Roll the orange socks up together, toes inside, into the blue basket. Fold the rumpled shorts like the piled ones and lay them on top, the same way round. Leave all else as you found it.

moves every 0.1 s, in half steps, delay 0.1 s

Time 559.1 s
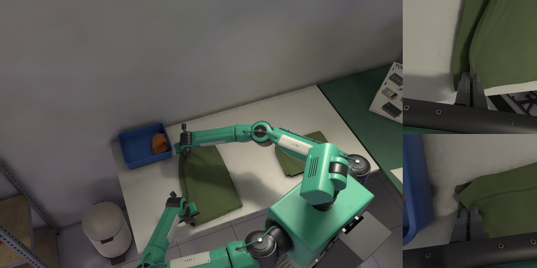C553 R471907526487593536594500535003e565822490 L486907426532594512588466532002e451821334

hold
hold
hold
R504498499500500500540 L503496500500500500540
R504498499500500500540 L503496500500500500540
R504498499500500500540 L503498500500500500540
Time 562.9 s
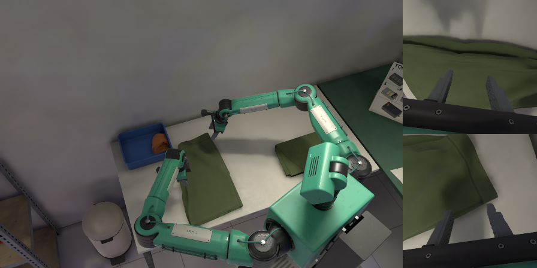C553 R509885538470595499480495598055e615806529 L475884471517598506483497598055e451812379

R521496509496464501500e511518504 L497494552498464501500
R521500509496464501500 L499496551500462500500
R519498510497464503500 L498494554500462500500
R518498511495464504500 L497496552500462500500
R516496510494464502500 L498496554500464500500
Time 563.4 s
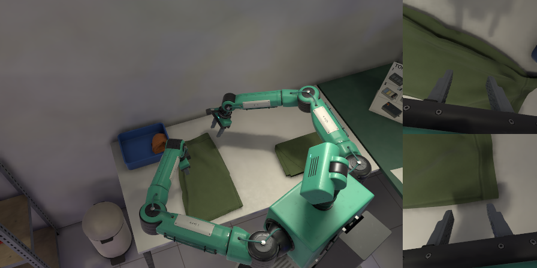C553 R514885541471594486450497586055e619811530 L474883485515598510451499587055e454812390

R516498510496464501500 L496496554500464500500
R513498510497464503500 L496496554500462500500
R511498509497464503500 L494496552500464500500
R509498508496470501500 L497496542500470500500
R507498505497480500500 L499498530500478500500
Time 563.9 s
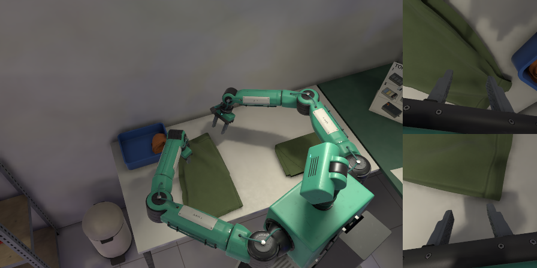C553 R517885544475593474427499568055e618814529 L473882498512598513427500568055e458812399

R504498502500490500500 L499498514500488500500
hold
hold
R502498496500500500500
hold
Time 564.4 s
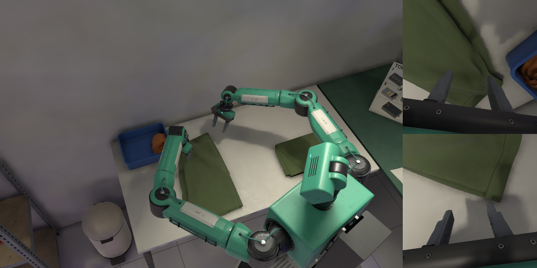C553 R518885545477593471421500561055e616815529 L472882502510598514420500560055e460812403

hold
R500498500
hold
hold
hold
B500503498
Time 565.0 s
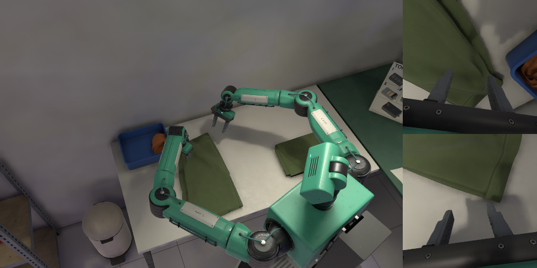C553 R518885545477593470421500561055e616815529 L472882502510598514420500560055e460812403

B502512491
R500498497 B504525481
L496500495 B506538471
B507549463
B508558457
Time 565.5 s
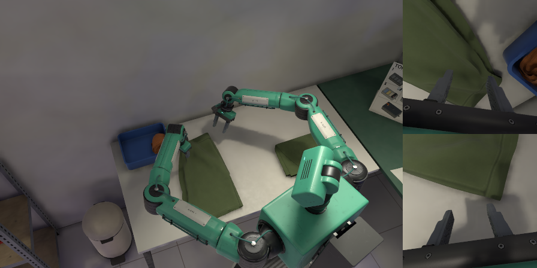C553 R518885545475593472426500567055e614815520 L469883505511599513425500566055e450813407

B510563453
B511564452
B510563452
B509558456
B508552461
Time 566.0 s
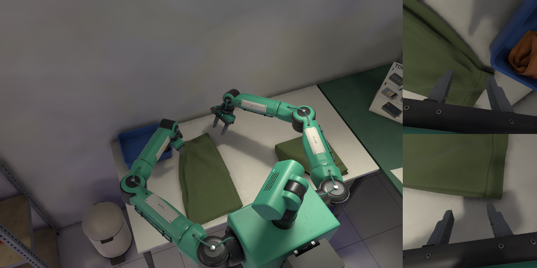C553 R518885542471593477438500578055e609815502 L463883512514598511438500578055e427813418

B507542469
B504530477
B502516487
hold
hold
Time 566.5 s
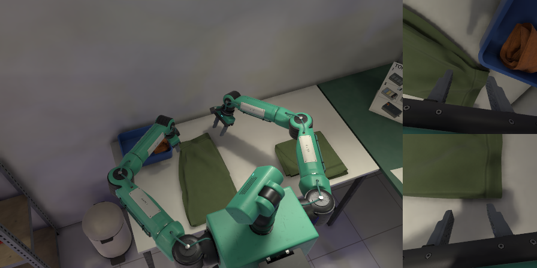C553 R517885541469593479444500583055e606815495 L460883515514598510443500582055e418812424

hold
hold
hold
hold
hold
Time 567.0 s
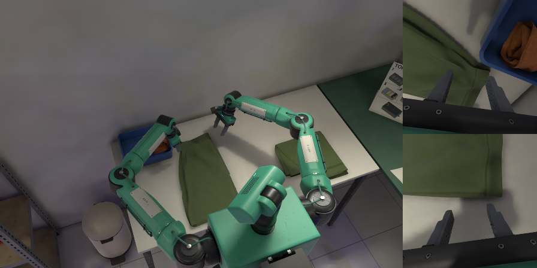C553 R518885542469593479444500583055e606815495 L461883515514598510443500582055e418812424

hold
R492500499498500501500 L508502506500500500495
R480504498497500503500 L517508517
R466512500495502504500 L526518528500502500500
R459518501495502507500 L530524535
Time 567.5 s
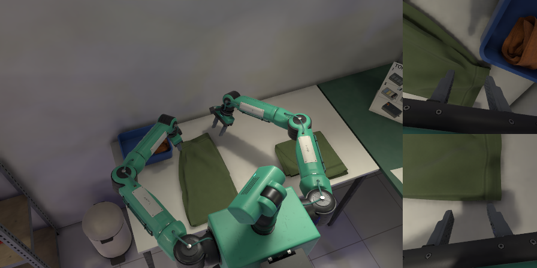C553 R514886542468592477444501583055e602817495 L464884519514598510444500583050e422814428

R457524499494502508500 L531532537500502500500
R460530500492502506500 L530538532500502500500
R466536497494502505500 L522546523
R472546495495502504500 L513554515501502502500
R480552496 L506558508
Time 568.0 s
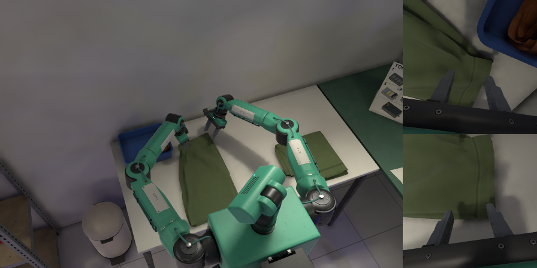C553 R504896542462588472445503584055e589825493 L470896527514599509445500584050e433821435

R487552498 L504556502
R493542498501500502500 L503544500
R497530497 L502532499
R502516496 L502516499
hold
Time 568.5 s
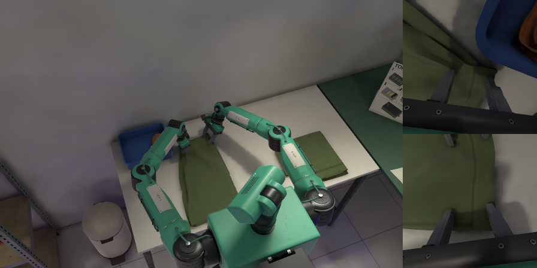C553 R502906542462588472446503584055e584832490 L470907527514599509446500584050e437827436

hold
hold
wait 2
R502494496
hold
L500498497
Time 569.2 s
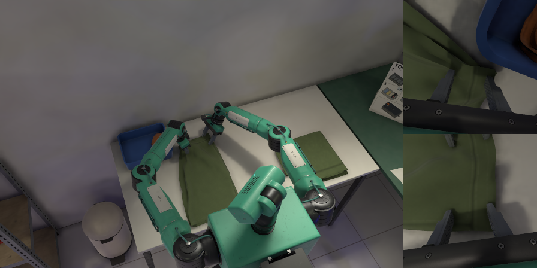C553 R502906542462588472446503584055e584832490 L470907527514599509445500584050e437827436

R500498497
hold
hold
R502502496 L500502497
R502504496
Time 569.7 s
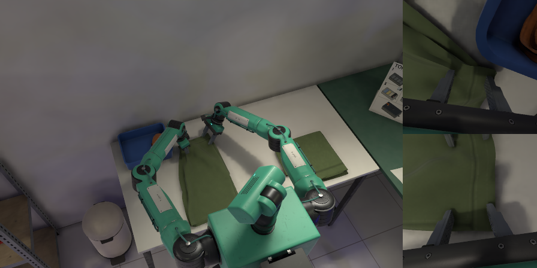C553 R502906542462588472446503584055e584832490 L470907527514599509445500584050e437827436

R502504496 L500502497
R500504497 L503502497
R502504499
R502504496 L500502497
R502504496
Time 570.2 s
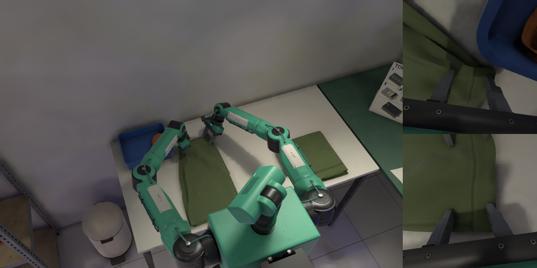C553 R502908542462588472446503584055e583833490 L470908527514599509445500584050e437828436

L500502497
R502500496
hold
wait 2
R502500496500500500490 L502500496500500500490
R503502495500500500490 L503500495500500500490
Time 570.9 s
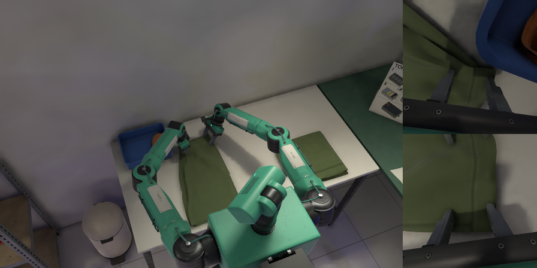C553 R502909542462588472446503584055e582833490 L470908527514599509445500584050e437828436

R505502490500500500490 L505502493500500500490
R508502488 L505502490500500500490
R508502488500500500490 L507502489499500498490
R508502488500500500490 L508502488499500498490
R508504488500500500490 L508504488500500500490
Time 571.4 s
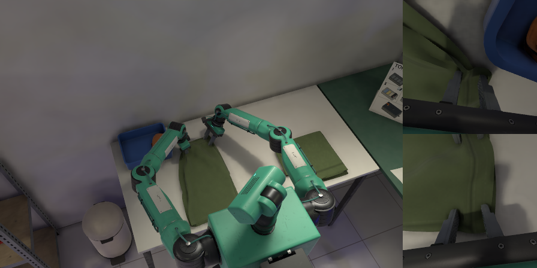C553 R503909540462588472445503584035e586833490 L471909526514599509445500584021e436828435

R508504488502500499490 L505504488500500500490
R508504488502500499490 L505504488500500500491
R510504487500500500490 L505504488499500498494
R508506488500500500491 L507504489499500498494
R507504489500500500492 L505506490
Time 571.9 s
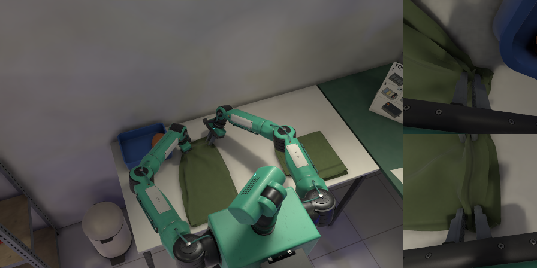C553 R505909538462588472446503584016e590833491 L473908524514598510445499584007e434828434

R505504493500500500495 L504506492
R505506496500500500495
hold
R503506497500500497500
hold
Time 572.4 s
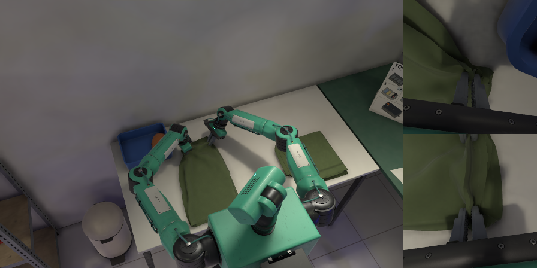C553 R505909537461588472446502584008e592833491 L474908523515598510445500584007e433828434

hold
hold
hold
R508494485 L504494486
R515482471 L509482471497500500500
R521462456 L516464457497500497500
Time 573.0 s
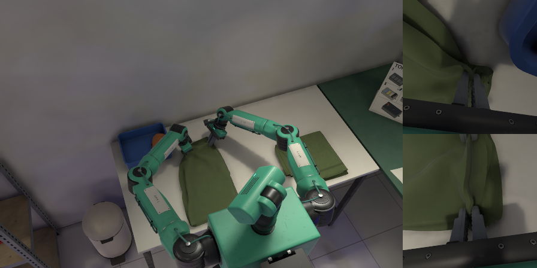C553 R506908535462588473446503584007e596831492 L474907520515598509445501584005e431826433

R524446448499498498500 L521450448496500495490
R526440441 L522440442499500496500
R526440441500500500500 L523442441
R525442442501500502500 L523444444502500499500
R526442444 L523444444502500499500
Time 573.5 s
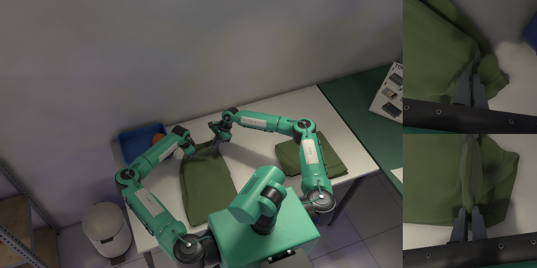C553 R512893521462589473445502584007e614822494 L480893507517598509445502584004e421818426

R526444444501500502500 L522444445503500497500
R524442445 L522444445504500499500
R524442445501500502500e543464495 L522442445
R524440445501500502500 L522442445503500500500
R524440445 L521440448
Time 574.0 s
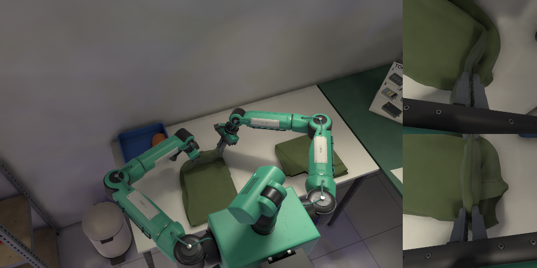C553 R518878507461588475446500584007e627812492 L486879493518598513445499584004e413811419

R523438447503498500500 L521440448501500502500
R524438448 L521440448e488464486
R524442448501500502500 L522446445501502502500e492462488
R528458440503500503500 L525458440503502503500e492470488
R530478433 L527478433503500503500
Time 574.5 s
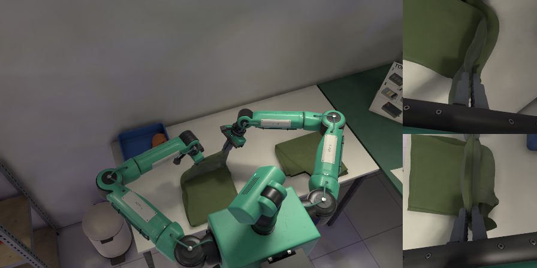C553 R524865495460588477446497584007e635806490 L491866481517597514446498584004e410803416

R530504433504500502500 L527506435504500502500
R528532437504500502500 L524534438504500502500
R526550441503500503500e528516490 L522550442504500505500
R524556445503500503500 L522554445504500505500
R524556445504500502500 L522556445
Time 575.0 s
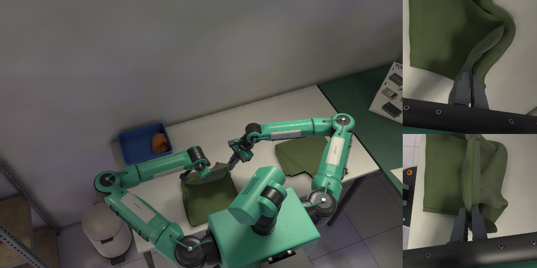C553 R531872477457588480446493584007e646807486 L499873464515597518446492584004e409804414

R526558444504500502500 L523556444504500502500
R524556445504500502500 L522554445504500502500
R526558447504500502500 L523554447505500503500
R524558448504500502500 L521558448
R524560448504500502500e509532492 L521558448503500503500e514540514
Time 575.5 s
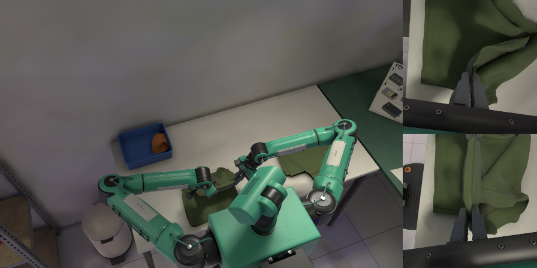C553 R537887463455588483446489583007e650815484 L505887450513597522446489583004e410814415

R523558447503500503500e509530492 L520558446503500503500
R524558445503500503500e509538489 L522556445503500503500
R524556445 L520556443
R524554445 L522554445501500502500
R521544453 L516544455
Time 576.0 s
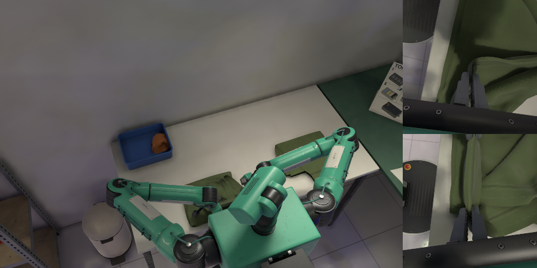C553 R543902449454587485446486583007e653825481 L511902436512597523446487583004e414827418

R516534466 L513532466
R510518481 L507518481
hold
R502504499
hold
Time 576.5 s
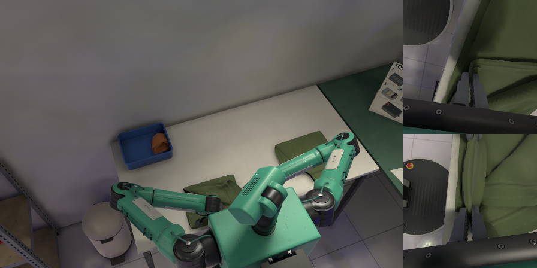C553 R545906445453587485446486583008e654829479 L513906432512596524446486583004e416832418

hold
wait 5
L495494491496498498540
L493486485493498498540
L492490488493500498540
L495496494497500500540
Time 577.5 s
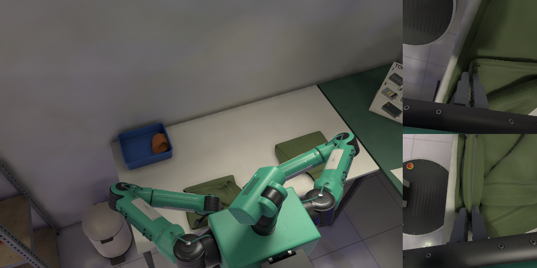C553 R545906444453587485446486583008e654829479 L512904430513597521446489583004e415831417

L495500497498500501540
L497500497498500501540
L500498500500500500540
L500498500500500500533
L500496494492500496500
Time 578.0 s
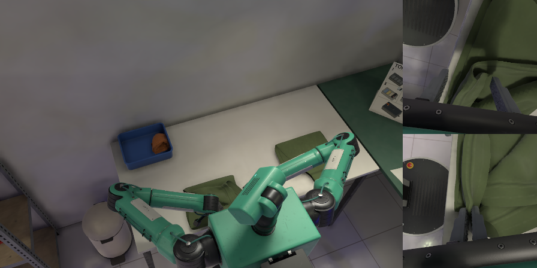C553 R545906445454587485446486583007e654829479 L511904430513597520446490583082e414831416

L504496489484500490500e487484490
L506496476480498486500
L509496464480500486500
L511496454478500487500
L509494455481500487500
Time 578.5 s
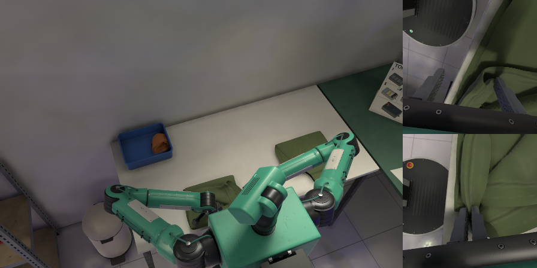C553 R545906445454587485446486583007e654829479 L513903423524597504445510583082e411829413

L505486469485500489500
L501472486492500491500
L494454502498500494500
L489442512502500496500e480452488
L487440524507500496500
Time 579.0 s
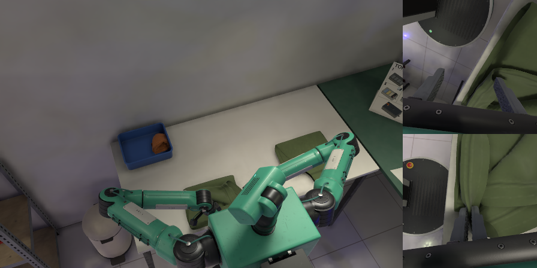C553 R545906445454587485446486583007e654829479 L513896420530595498446519582082e407827409

L489446536512500498500
L495458549513500500500
L499470561513502500500
L504478567513504500500
L507484570513502500500e517482523
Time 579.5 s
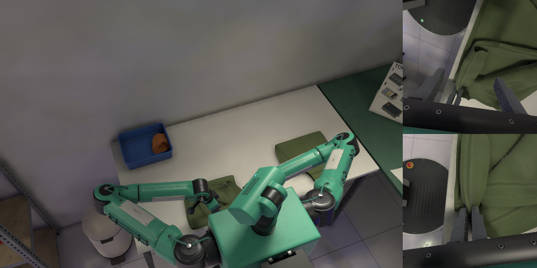C553 R545906445454587485446486583007e654829479 L511884435532594508448511585082e405817409

L511488569513502500500
L513490568511502501500
L513492568511502501500
L513494565510502499500
L511496553507502499500
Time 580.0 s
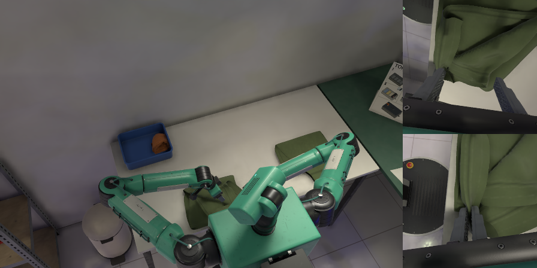C553 R545906445454587485446486583007e654829479 L514882451532594516449503586082e409815415

L511498538506500500500
L506500519
hold
L499498498
hold
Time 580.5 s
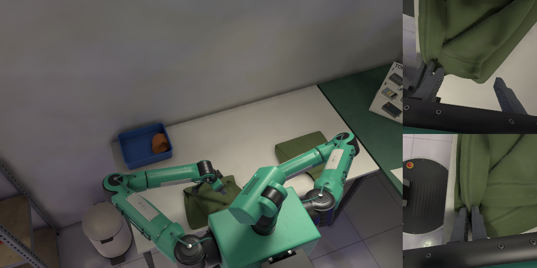C553 R545906445454587485446486583007e654829479 L516882459532593518449500586082e413815418

L502500499500500500464
L505504506500502500500
L509512516500504500500
L514522525502506499500
L517530530502506499500e524514522
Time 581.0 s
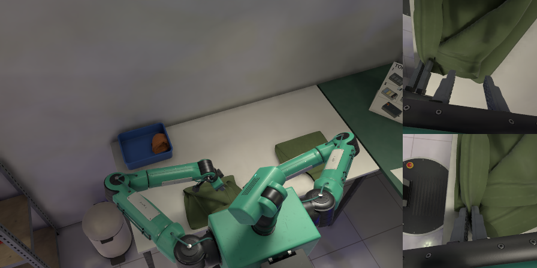C553 R545906445454587485446486583007e654829479 L518885462532593518452500588046e415817420

L520538527502506499500
L521542522502506499500
L519548513
L516548510
L514540504
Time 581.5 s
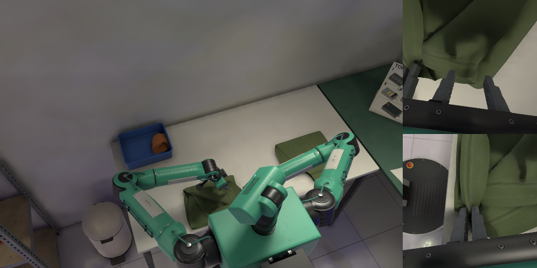C553 R545906445454587485446486583007e654829479 L523896468534593517455500589046e421824425

L508528501
L504514499
hold
hold
hold
L499498498500500500460
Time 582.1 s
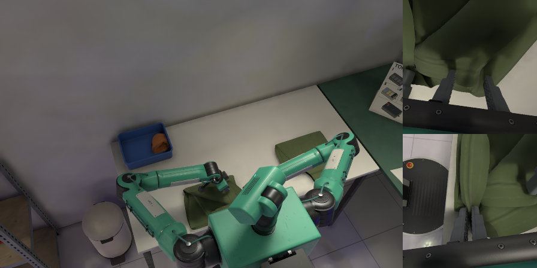C553 R545906445454587485446486583007e654829479 L524900468534593517455500589046e422826426

L497498500500500500460
L497498500500500500461
hold
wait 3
L500498500
hold
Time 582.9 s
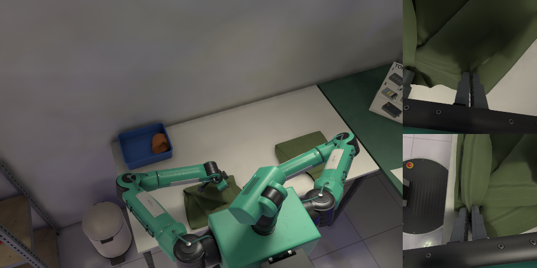C553 R545906445454587485446486583007e654829479 L524900468534593517455500589003e422826425

L500498500
hold
hold
L498500501
hold
hold
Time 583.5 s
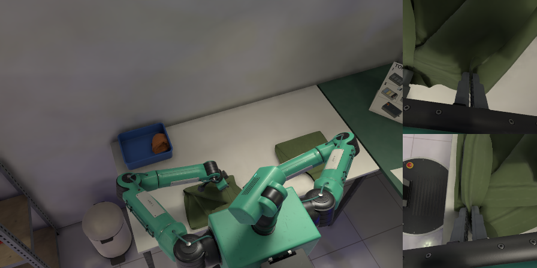C553 R545906445454587485446486583007e654829479 L523901469534593517455500589003e422826426

hold
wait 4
L497484490500504500500
L495468478500510500500
L491452465500516500500e482462491
L488444455501522502500
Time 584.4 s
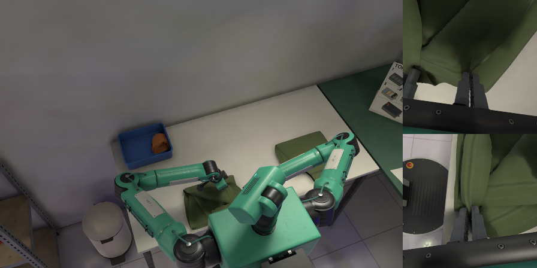C553 R545906445454587485446486583007e654829479 L523895465535593514461500592003e420822424

L487446454503524500500
L490458454503526500500
L491468458504526502500
L492474462507528502500
L491476465507528502500
